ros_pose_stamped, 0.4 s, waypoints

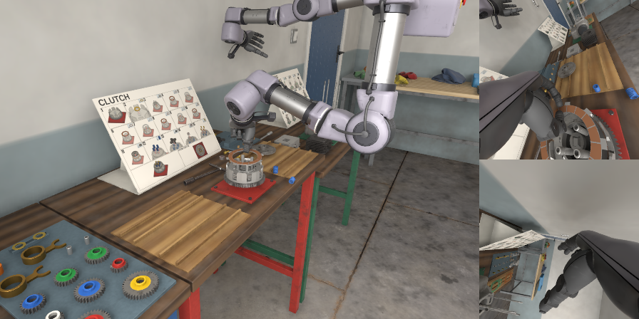R 643 -365 338, -59 -67 -45, 68 -71 16, 96, tips 15 -12 123, 26 105 124, 5 106 125, -16 106 122, -40 102 103. L 375 193 104, 3 -6 -100, -48 88 -7, 1, tips 15 -33 109, 21 -54 110, 5 -44 63, -12 -43 56, -28 -41 51. Base. Camera -110 1017 492, 48 -78 -40, -84 -54 2
right_pose: {position: {x: 0.6427, y: -0.3648, z: 0.3383}, orientation: {x: 0.804, y: 0.278, z: -0.457, w: 0.260}}
right_gripper: {position: 0.0960}
right_thumb: {thumb_x: 0.0150, thumb_y: -0.0121, thumb_z: 0.1231}
right_index: {index_x: 0.0259, index_y: 0.1054, index_z: 0.1244}
right_middle: {middle_x: 0.0050, middle_y: 0.1063, middle_z: 0.1253}
right_ring: {ring_x: -0.0161, ring_y: 0.1062, ring_z: 0.1217}
right_little: {little_x: -0.0397, little_y: 0.1020, little_z: 0.1032}
left_pose: {position: {x: 0.3753, y: 0.1933, z: 0.1040}, orientation: {x: -0.247, y: 0.968, z: -0.035, w: 0.008}}
left_gripper: {position: 0.0012}
left_thumb: {thumb_x: 0.0148, thumb_y: -0.0329, thumb_z: 0.1086}
left_index: {index_x: 0.0215, index_y: -0.0539, index_z: 0.1098}
left_middle: {middle_x: 0.0050, middle_y: -0.0443, middle_z: 0.0629}
left_ring: {ring_x: -0.0118, ring_y: -0.0432, ring_z: 0.0556}
left_little: {little_x: -0.0278, little_y: -0.0406, little_z: 0.0508}
base: {forward: 0.0000, left: 0.0000, turn_left: 0.000}

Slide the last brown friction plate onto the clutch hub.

right_thumb: {thumb_x: 0.0150, thumb_y: -0.0120, thumb_z: 0.1231}
left_pose: {position: {x: 0.3753, y: 0.1929, z: 0.0940}, orientation: {x: -0.247, y: 0.968, z: -0.035, w: 0.008}}
left_gripper: {position: 0.0003}
left_thumb: {thumb_x: 0.0170, thumb_y: -0.0439, thumb_z: 0.1033}
left_index: {index_x: 0.0205, index_y: -0.0441, index_z: 0.1038}
left_middle: {middle_x: 0.0050, middle_y: -0.0444, middle_z: 0.0629}
left_ring: {ring_x: -0.0116, ring_y: -0.0433, ring_z: 0.0556}
left_little: {little_x: -0.0274, little_y: -0.0398, little_z: 0.0514}
base: {forward: -0.0001, left: -0.0002, turn_left: 0.000}
